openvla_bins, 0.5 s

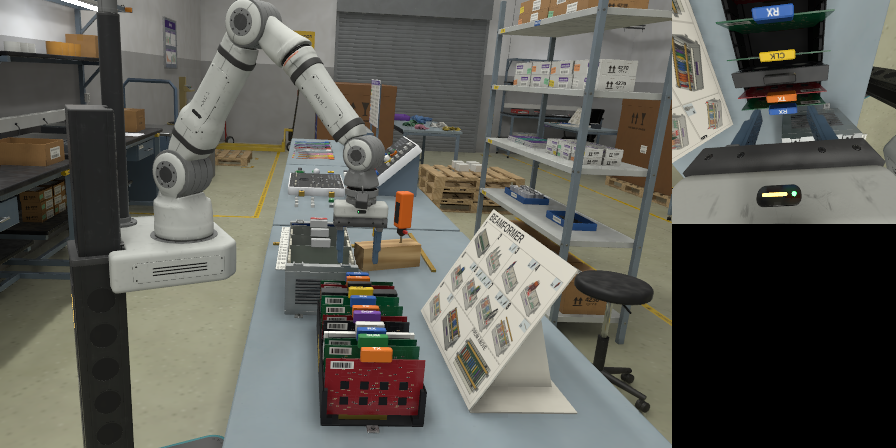R 47 71 1205, -5 96 26, -100 -3 -6, 64. Base. Camera 549, 5 -97 -26

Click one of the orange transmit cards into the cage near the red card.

130 135 120 128 128 128 149 128 128 128
